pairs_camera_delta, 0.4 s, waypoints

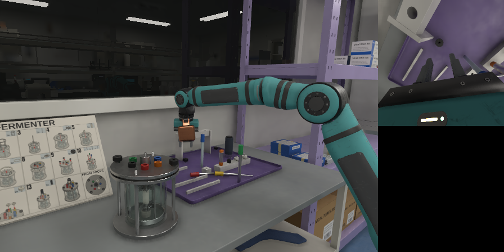R -15 86 1209, -2 94 34, 100 2 0, 40. Base. Camera 1212, 2 -98 -19

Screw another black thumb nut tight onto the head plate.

position x=+0 y=+29 z=+39 rotation rx=+0.8 ry=-6.1 rz=-1.2 | base forward=+0 left=+0 turn_left=+0.0
